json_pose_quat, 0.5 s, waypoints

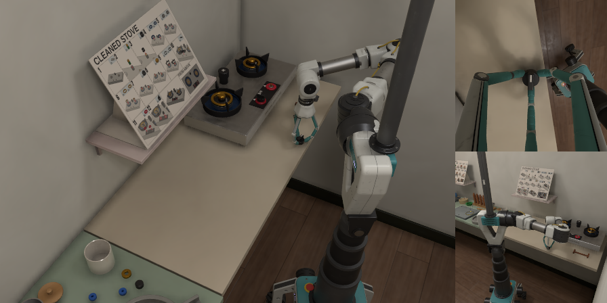R 148 -458 20, 0 0 -100, -38 93 0, 30, tips 0 -21 198, 17 10 199, -20 12 199. Base. Camera 409 1045 1434, 2 -71 -70, -100 -3 0
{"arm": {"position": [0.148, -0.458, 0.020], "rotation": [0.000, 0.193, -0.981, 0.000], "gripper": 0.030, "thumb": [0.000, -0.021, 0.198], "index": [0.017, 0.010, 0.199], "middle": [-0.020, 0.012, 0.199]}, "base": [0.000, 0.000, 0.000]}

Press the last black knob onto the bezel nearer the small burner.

{"arm": {"position": [0.164, -0.496, 0.067], "rotation": [-0.001, 0.324, -0.946, 0.000], "gripper": 0.015, "thumb": [0.000, -0.007, 0.194], "index": [-0.001, 0.000, 0.192], "middle": [0.000, 0.000, 0.192]}}
